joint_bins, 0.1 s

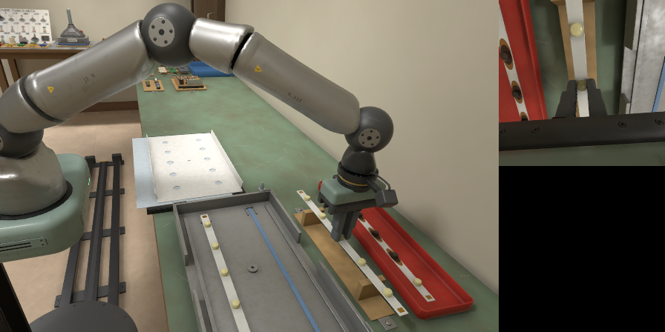R joints 19 55 -16 62 15 66 55, 639 -301 47, 0 0 -100, -100 0 0, 13. Torso joints 440. Base. Camera 278 -699 461, 32 82 -48, 94 -33 6

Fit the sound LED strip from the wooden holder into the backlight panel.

128 127 128 127 128 130 128 1 128 128 128 128
